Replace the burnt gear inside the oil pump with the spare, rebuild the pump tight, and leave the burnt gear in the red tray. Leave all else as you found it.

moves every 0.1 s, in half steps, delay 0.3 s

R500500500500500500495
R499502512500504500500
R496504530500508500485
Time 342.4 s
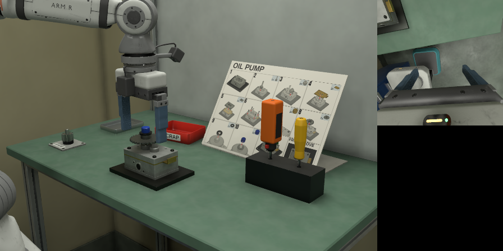C517 R474571464500600500566500424110e382508470

R494508558500514500500
R493512586500522500487
R491516606500526500500
R491516614502528500486
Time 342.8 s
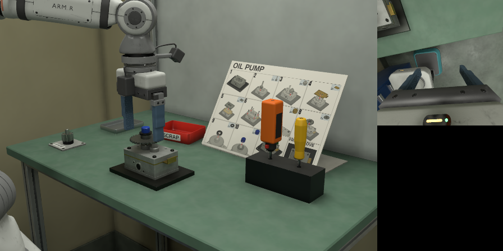C517 R474572468500600500563500422095e381508470

R491518616502530500500
R491518616502530500487
R491518618502530500500
R491518616502530500486
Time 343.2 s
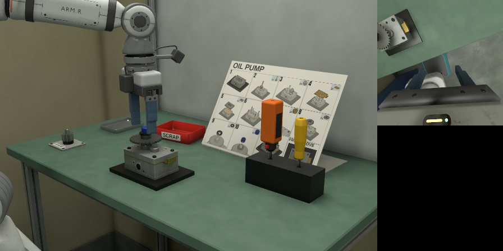C517 R472575490500600499547499412072e382508469

R491518616502530500500
R491516618502530500487
R491516614502528500500
R493516608502528500495
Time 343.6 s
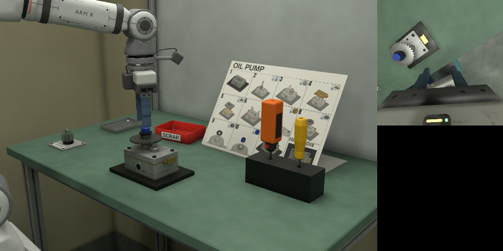C517 R470579513500600499527499404049e387507471

R494514588502524500500
R496510564502516500500
R498504536502508500500
R499502514
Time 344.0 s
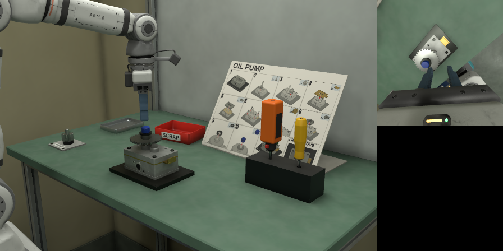C517 R468582536500600499507499400036e396508478

hold
hold
R500502502
R499520510
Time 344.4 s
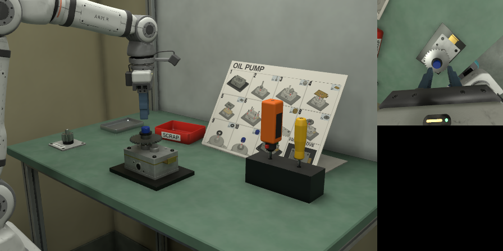C517 R468583543500600500501500400036e399509482

R499540518
R501552514
R500548506
R500528500
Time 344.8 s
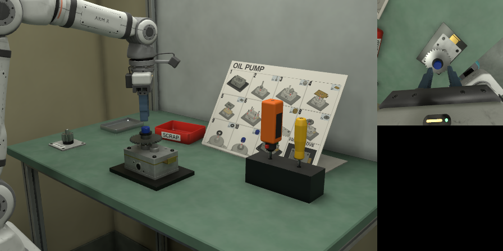C517 R468586544500600500501500400036e399509483

R498510500
hold
R500500500500502500464
hold
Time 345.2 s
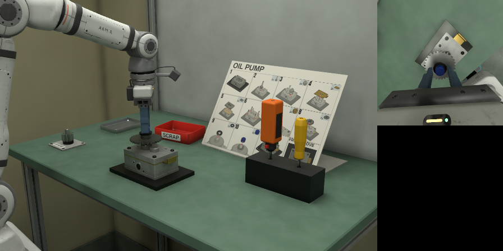C517 R468594545500600500501500400036e402510485

hold
hold
hold
hold
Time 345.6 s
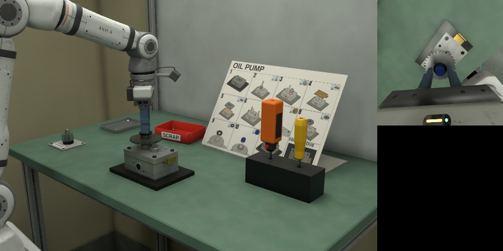C517 R468594545500600500501500400031e402510485

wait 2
R500494500
R500490500
R500486500
R498478500
R492466499
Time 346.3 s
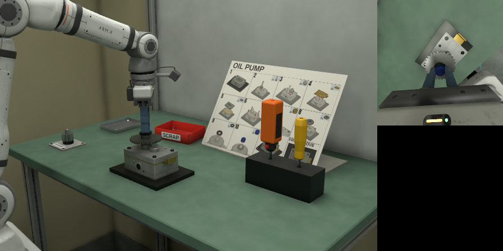C517 R468594545500600500501500400023e402510485

R482462501
R454476499
R428504499
R412536500
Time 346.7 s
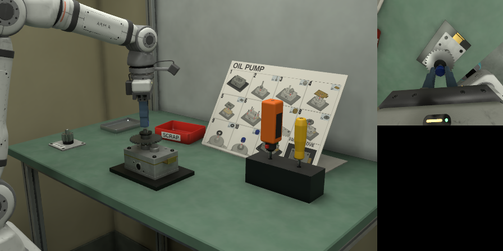C517 R467589545500600500501500400023e401510484

R410558502
R418578501
R426588501
R432592502
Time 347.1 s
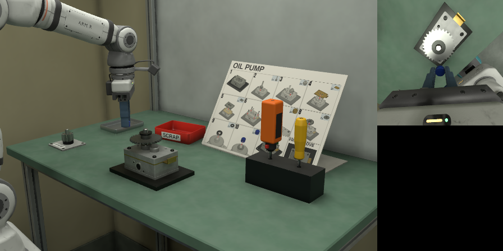C517 R450593546501600500501500400023e392508478

R436590502
R450582499
R468572500
R486552499
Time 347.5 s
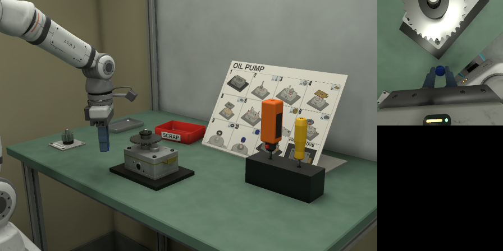C517 R437610546500600500501500400023e390508478

R496532500
R500514500
R500504500
hold
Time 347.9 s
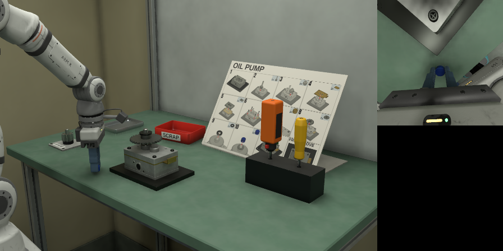C517 R431623546500600500501500400023e392508482

hold
R500502500500500500513
hold
hold
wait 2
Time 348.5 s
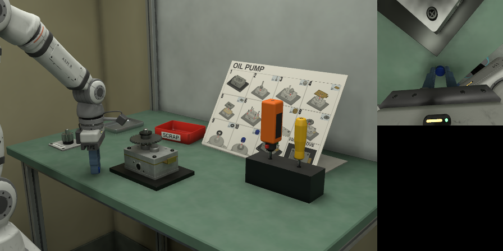C517 R431624546500600500501500400025e393509483

R500498500
R500490500
R500476500
R508454501
R522434499
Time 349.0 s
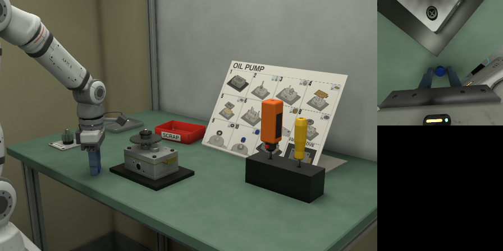C517 R431624546500600500501500400036e393509483

R540422501500500500505
R556420500
R566422500500498500508
R568422498
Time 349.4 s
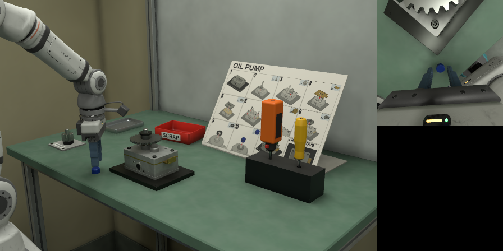C517 R433616546500600500501500400036e391508479

R572424499500500500503
R578432499
R582448497
R580468497
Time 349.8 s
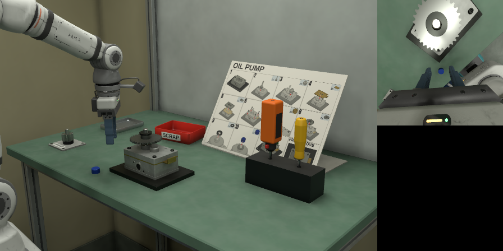C517 R446599546500600500501500400044e391508477

R566496498
R544526501
R522540499
R506538500
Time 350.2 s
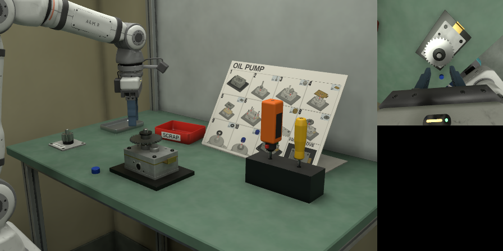C517 R464587545500600500501500400047e399509483

R500526500
R500512500
hold
hold
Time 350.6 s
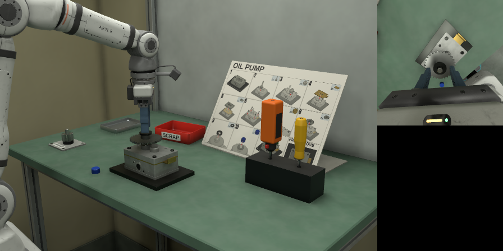C517 R468594545500600500501500400047e402510485

R498500500500500500460
R500500500500500500460
R500500500500500500460
R500500500500500500460
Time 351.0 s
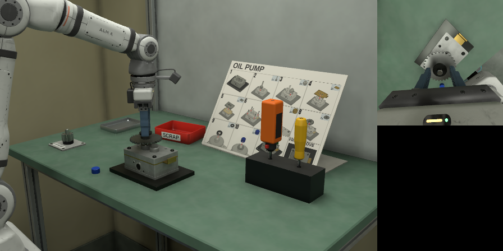C517 R468596545500600500501500400047e402510485

R500500500500500500465
hold
hold
hold
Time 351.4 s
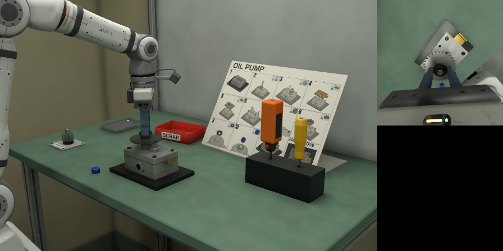C517 R468596545500600500501500400034e402510485

R500484500
R502468500
R510454499
R526456498
R552476497
R574502497
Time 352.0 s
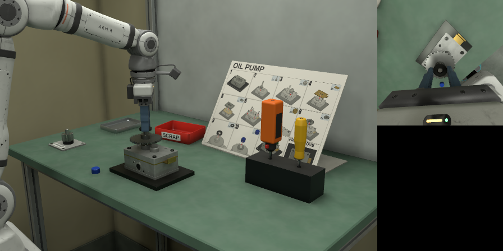C517 R468591545500600500501500400034e402510485

R588526498
R592540498
R592550496
R590558496
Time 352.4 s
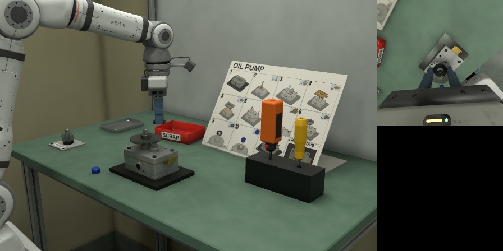C517 R480588545499600500501500400034e407511487

R582566497
R574574499
R564582498
R554584497
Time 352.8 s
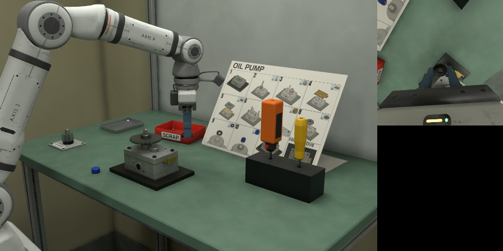C517 R499599544499600500501500400034e421518494

R536576498
R520564499
R506544500
R500526500
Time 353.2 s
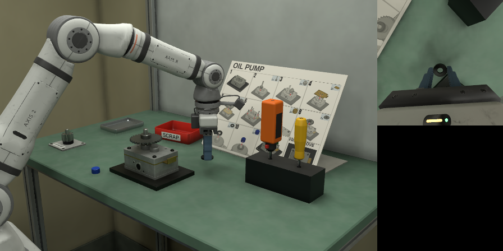C517 R512616543499600500501500400034e435526499

R498510500
hold
hold
R500502500500500500514
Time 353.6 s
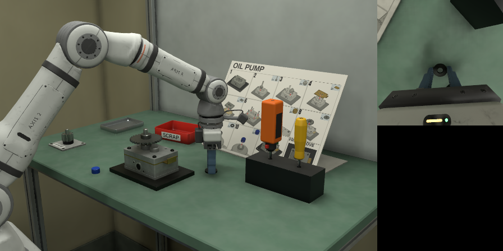C517 R513624543500600500501500400034e439529501

hold
hold
hold
hold
hold
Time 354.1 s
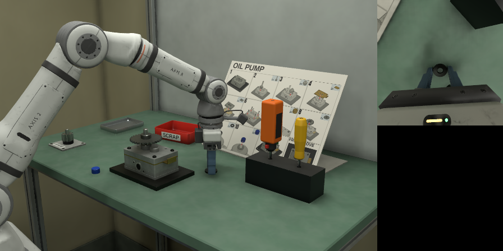C517 R513624543500600500501500400042e439529501

R498490500
R498474500
R488450501
R474428500
R456414501500500500497
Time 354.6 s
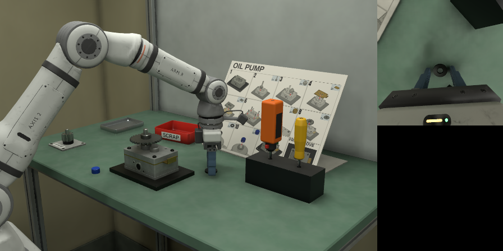C517 R513624543500600500501500400048e439529501

R442410500
R428418501
R416430503
R406444504
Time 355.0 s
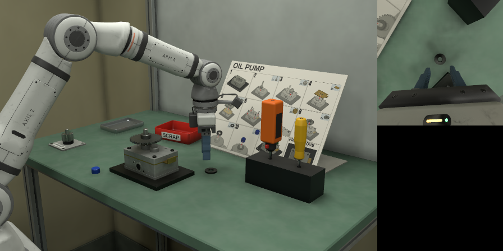C517 R508611544500600500501500400045e432524498

R400454504
R398462503500500502497
R404466504
R420488503
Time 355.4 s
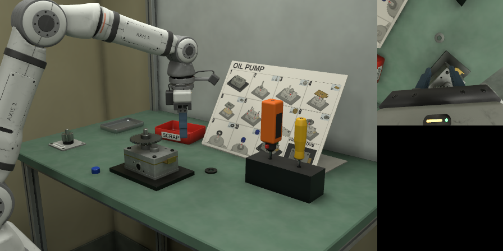C517 R491596544501600500501500400045e417515492

R444522502
R470546502
R490546501
R498530500
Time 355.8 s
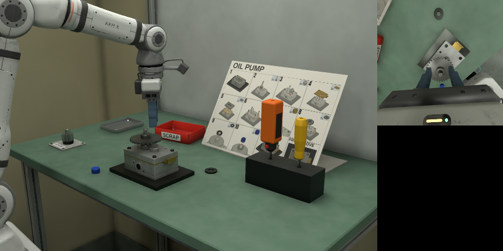C517 R472589545500600500501500400042e403510486

R500514500
hold
R500500500
R500500500500500500460
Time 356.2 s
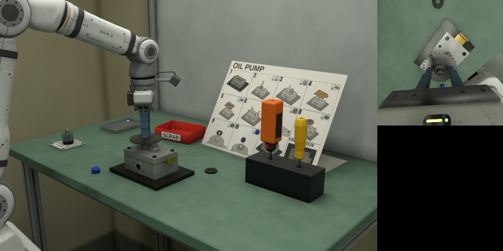C517 R468598545500600500501500400042e403510486

R500500500500500500460
R500500500500500500460
hold
R500498500500500500468
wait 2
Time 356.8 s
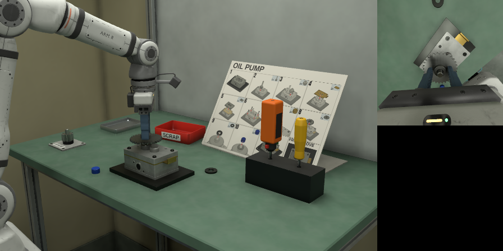C517 R468598545500600500501500400032e403510486

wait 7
R500486498
R500474498
R498460500
R496450502
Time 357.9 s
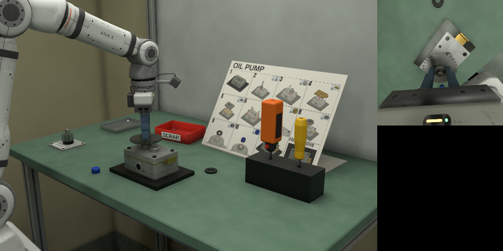C517 R468598545500600500501500400028e403510486

R485444513
R468450528
R445478547
R430508560
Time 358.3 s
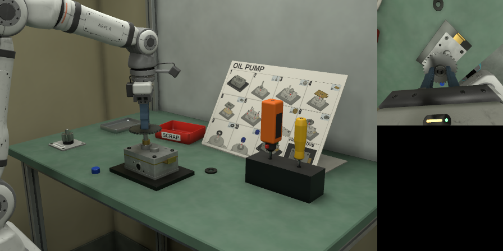C517 R468590546500600500501500400028e401510485

R428540562
R434562558
R443578550
R447586545
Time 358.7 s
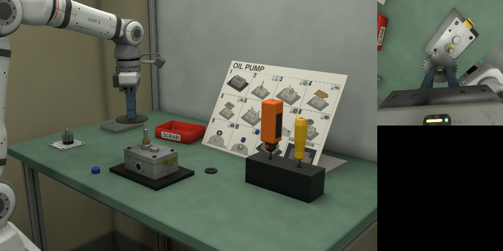C517 R456587556500600500501500400028e398509485

R449590543
R453588539
R466580530
R479568517
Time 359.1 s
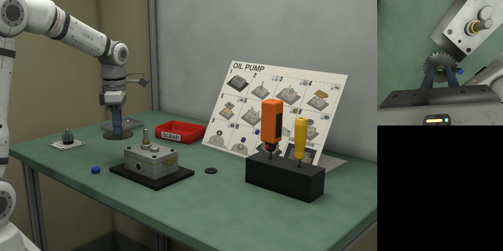C517 R444604566500600500501500400028e399511491

R492548505
R496530502
R500514500
hold
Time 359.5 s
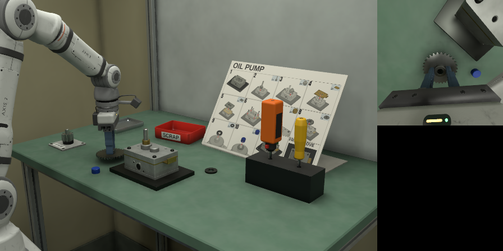C517 R438620572500600500501500400028e401513500

hold
hold
hold
hold
hold
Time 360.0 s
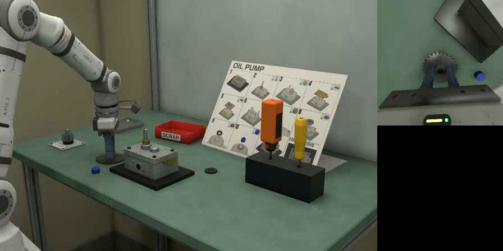C517 R438623572500600500501500400028e401514502

R500500500
hold
hold
R500502498500500500513
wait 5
R500490500
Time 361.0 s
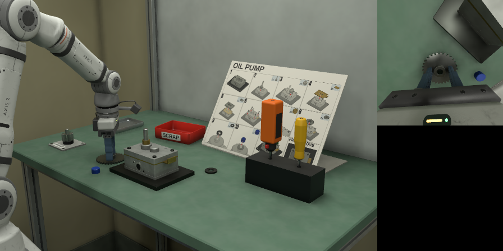C517 R438623572500600500501500400042e402514502

R500472500
R508448493
R525428478
R542418465500500500497
R553416453
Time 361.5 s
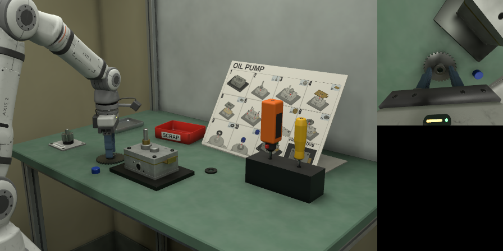C517 R438619572500600500501500400041e401514501

R557418450
R559418448498500500497
R566426444498500500496
R572440438
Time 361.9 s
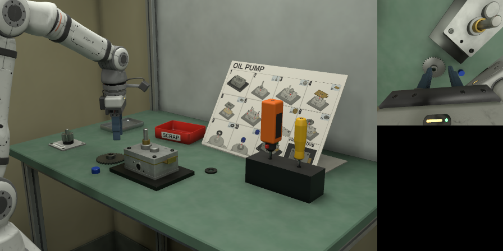C517 R447603564500600501501501400038e399511492

R570466438500500498500
R562498446
R542532463
R521562483
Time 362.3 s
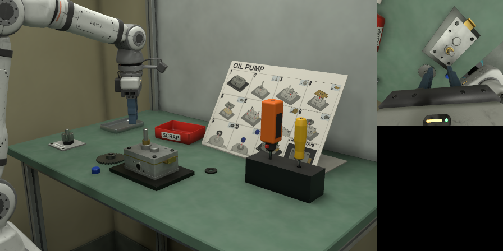C517 R461588552499600500501500400034e399510486

R506570496
R500556500
R500534500
R498514500
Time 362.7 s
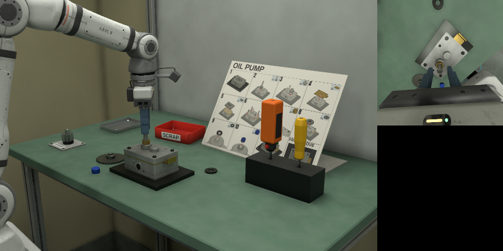C517 R468596545500600500501500400034e402510485

hold
hold
R500500500500500500465
hold
